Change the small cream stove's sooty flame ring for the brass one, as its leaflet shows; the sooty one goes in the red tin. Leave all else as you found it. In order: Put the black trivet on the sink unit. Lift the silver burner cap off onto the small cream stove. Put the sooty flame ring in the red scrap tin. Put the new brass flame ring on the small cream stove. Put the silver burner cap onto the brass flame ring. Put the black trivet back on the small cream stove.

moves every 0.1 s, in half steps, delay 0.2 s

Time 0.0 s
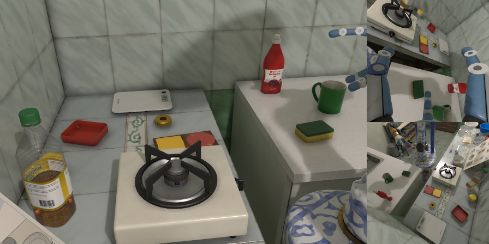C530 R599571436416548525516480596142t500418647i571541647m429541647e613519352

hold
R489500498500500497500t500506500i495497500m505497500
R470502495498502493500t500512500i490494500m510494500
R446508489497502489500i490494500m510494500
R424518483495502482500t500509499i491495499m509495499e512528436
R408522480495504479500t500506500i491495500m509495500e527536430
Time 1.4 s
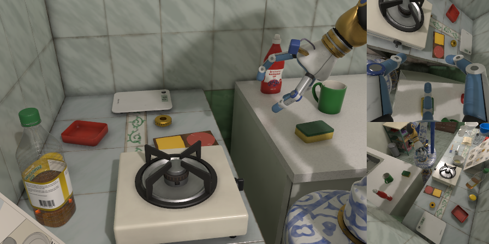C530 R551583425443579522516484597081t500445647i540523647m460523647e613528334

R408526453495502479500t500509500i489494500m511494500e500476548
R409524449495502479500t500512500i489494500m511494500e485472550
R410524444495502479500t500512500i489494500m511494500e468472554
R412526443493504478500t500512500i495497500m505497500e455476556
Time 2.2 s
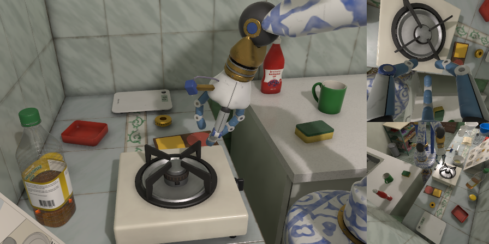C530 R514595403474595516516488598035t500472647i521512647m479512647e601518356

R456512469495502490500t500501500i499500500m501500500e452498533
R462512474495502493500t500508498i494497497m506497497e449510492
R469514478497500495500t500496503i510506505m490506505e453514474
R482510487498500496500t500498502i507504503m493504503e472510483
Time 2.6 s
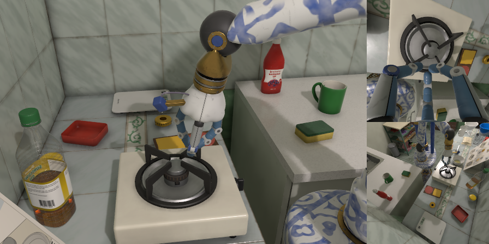C530 R505598396482597514517489598018t500479645i513507644m487507644e591518361

R493504496
Rt500499501
hold
hold
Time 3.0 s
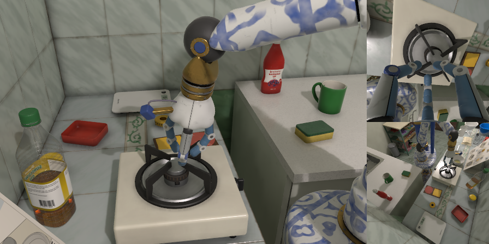C530 R502600394484598513517489598029t500477647i519511647m481511647e587519359

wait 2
R500514506
R502528510500498500500
R502534510
R502530507
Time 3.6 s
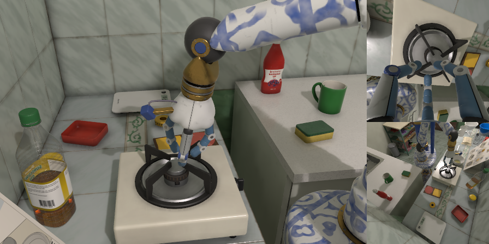C530 R502602395484598513516489598030t500477647i519511647m481511647e586520359

R502526504
R501520501
R500510500
hold
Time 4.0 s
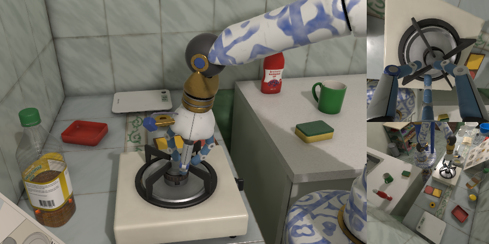C530 R502608396484598513516489598030t500477647i519511647m481511647e583521357

R500500500
Rt500503500i497499500m502499500
Rt500505500i496497500m504497500
Rt500505500i495497500
Rt500505500i495497500m505497500
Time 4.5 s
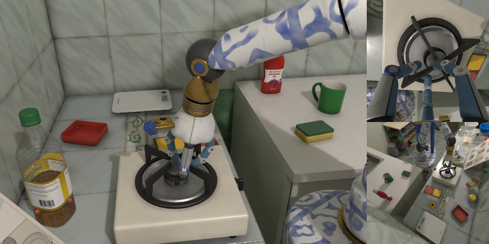C530 R502609396484598513516489598028t500478647i518511647m481511647e583521357

Rt500505500i495497500m505498500
Rt500505500i499500500m505498500
Rt500505500i500500499m505497500
Rt500505500m505497500
